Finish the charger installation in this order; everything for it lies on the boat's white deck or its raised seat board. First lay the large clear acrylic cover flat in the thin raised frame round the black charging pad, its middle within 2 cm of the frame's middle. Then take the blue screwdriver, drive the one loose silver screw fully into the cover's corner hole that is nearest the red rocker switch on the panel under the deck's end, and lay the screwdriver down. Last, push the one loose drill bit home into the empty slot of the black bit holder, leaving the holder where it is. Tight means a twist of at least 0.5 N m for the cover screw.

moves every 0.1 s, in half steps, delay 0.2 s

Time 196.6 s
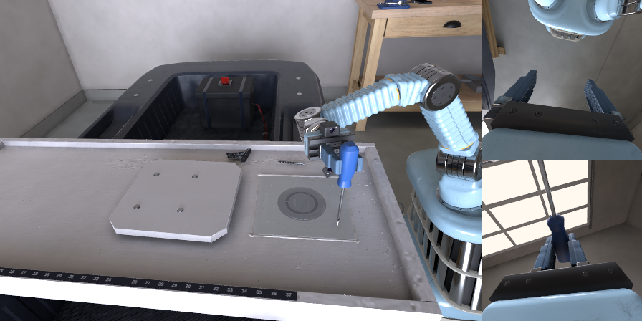C536 R542588361511482402599499511028e613586435 L698588380500600500599500488094e754571419

R504500501500508502500
R502504500500518502500
R498508500502530500500
R494510499504538499500
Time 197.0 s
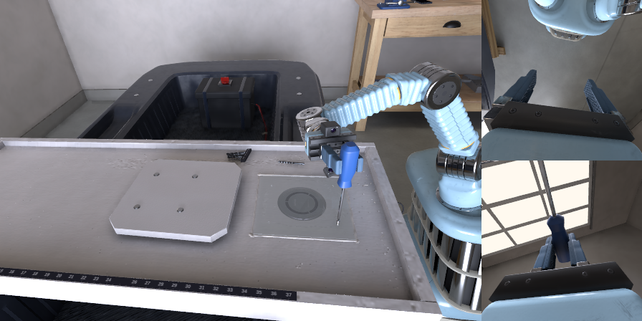C536 R542588362506481402600500506028e615584437 L698588380500600500599500488094e754571419

R494512500504542499500
R495512503504544499500
R495512503504546499500
R495512503505546497500
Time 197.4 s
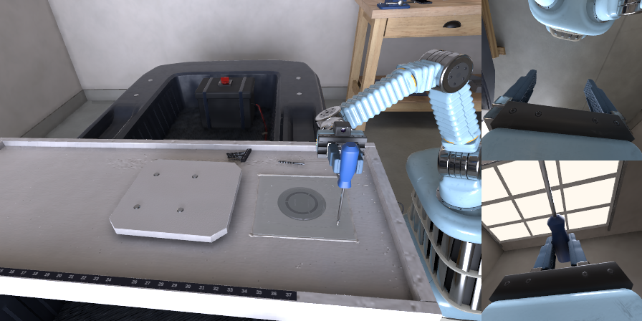C536 R541588361479481404598500479028e625578446 L698588380500600500599500488094e753571419

R495512503505546497500
R495512505505546497500
R495512505505544497500
R495514505505544497500
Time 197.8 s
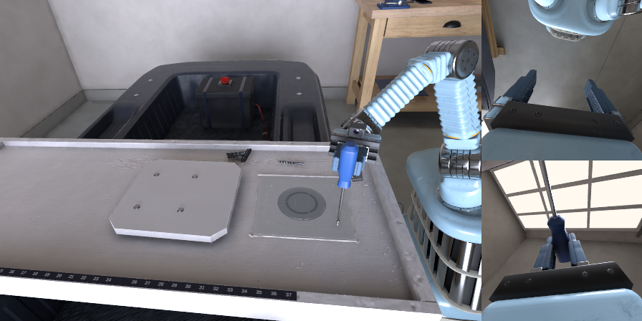C536 R540589362452481415587500451028e632575454 L698588380500600500599500488094e753571419

R497514503505546497500
R497514503503546497500
R497512505503546497500
R497512505503544497500
